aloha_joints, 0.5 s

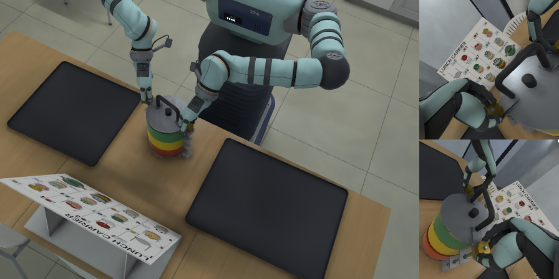R joints 110 78 -82 120 -121 67 -149, 542 -153 188, 0 0 -100, 90 43 0, 19, tips 13 23 104, 21 55 105, 5 54 105. L joints 120 47 -88 100 94 -79 97, 584 5 189, 0 0 -100, -98 21 0, 19, tips 13 -23 104, 20 -55 105, 6 -55 105. Torso joints 137. Base. Camera 1118 222 1125, -48 -13 -87, -40 91 8
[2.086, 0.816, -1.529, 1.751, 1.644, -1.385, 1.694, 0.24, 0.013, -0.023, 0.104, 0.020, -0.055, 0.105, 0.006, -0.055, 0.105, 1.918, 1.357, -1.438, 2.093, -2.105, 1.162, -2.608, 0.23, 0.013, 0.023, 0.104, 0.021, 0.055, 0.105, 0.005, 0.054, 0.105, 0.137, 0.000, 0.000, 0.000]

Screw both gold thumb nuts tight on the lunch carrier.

[2.098, 0.797, -1.539, 1.752, 1.649, -1.405, 1.745, 0.05, 0.016, -0.044, 0.097, 0.018, -0.043, 0.101, 0.005, -0.045, 0.101, 1.904, 1.373, -1.435, 2.090, -2.077, 1.136, -2.650, 0.05, 0.015, 0.047, 0.095, 0.019, 0.044, 0.101, 0.004, 0.041, 0.099, 0.137, 0.000, 0.000, 0.000]
